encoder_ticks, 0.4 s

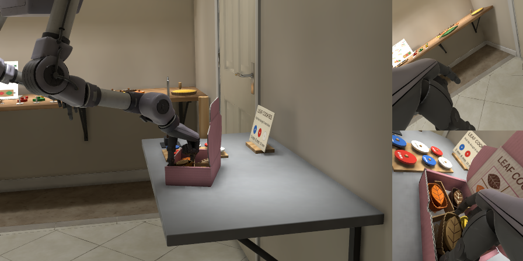R joints -32 7 107 5 -38 2, 287 -303 840, 1 0 -100, 100 1 1, 52, tips 15 -1 125, 24 90 126, 5 43 69, -12 41 61, -27 39 55. L joints -32 29 98 -25 -48 93, 302 509 892, 18 6 -98, -54 -83 -15, 55, tips 15 1 125, 25 -94 126, 5 -44 74, -11 -40 66, -27 -38 59. Torso joints 623. Base. Camera -575 -1410 1247, 62 75 -21, 77 -64 -3
1686,2128,3269,2105,1621,2073,52,15,-1,125,24,90,126,5,43,69,-12,41,61,-27,39,55,1683,2377,3168,1761,1505,3111,55,15,1,125,25,-94,126,5,-44,74,-11,-40,66,-27,-38,59,623,0,0,2048

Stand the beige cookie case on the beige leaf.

1691,2129,3240,2127,1644,2041,37,16,3,125,24,86,126,5,43,69,-11,41,62,-27,39,55,1683,2378,3168,1761,1505,3111,55,15,1,125,25,-93,126,5,-44,74,-11,-40,65,-27,-38,60,623,0,0,2048
